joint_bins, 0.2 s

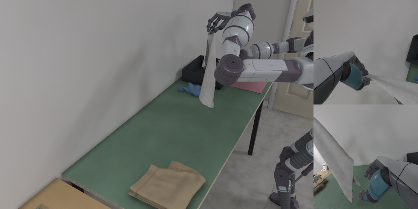R joints 69 60 -65 111 106 -20 22, 655 -85 1015, -15 84 -52, 96 25 12, 50, tips 22 23 153, 30 93 155, 6 93 155. L joints 115 46 -64 128 45 -86 35, 677 102 1389, 60 22 -77, -74 52 -42, 0, tips 22 -50 153, 30 -65 156, 5 -60 153. Torso joints 501. Base. Camera 35 1725 1905, 47 -71 -52, -84 -54 -2

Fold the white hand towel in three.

119 122 132 122 141 131 130 107 128 128 128 128 128 128 128 128 128 128 128 128 128 128 128 128 0 128 128 128 128 128 128 128 128 128 128 128 128 128
